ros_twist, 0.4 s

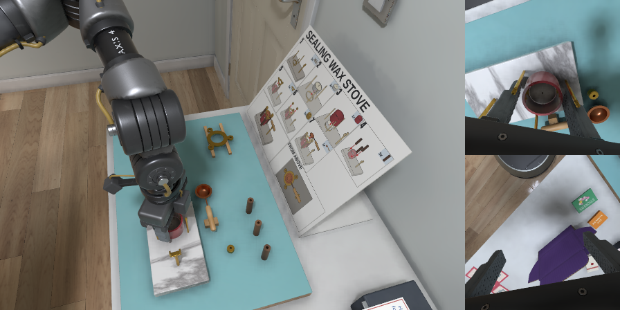R 451 -125 362, 0 0 -100, 36 93 0, 110. L 436 319 73, 0 0 -100, 34 94 0, 58. Base. Camera 512 15 663, 9 62 -78, 100 -9 4

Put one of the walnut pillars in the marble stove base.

right_twist: {linear: {x: 0.000, y: 0.000, z: 0.000}, angular: {x: 0.00, y: 0.00, z: 0.00}}
right_gripper: {position: 0.110}
left_twist: {linear: {x: -0.001, y: 0.001, z: 0.046}, angular: {x: 0.00, y: 0.00, z: 0.00}}
left_gripper: {position: 0.059}
cmd_vel: {linear: {x: 0.000, y: 0.000}, angular: {z: 0.000}}
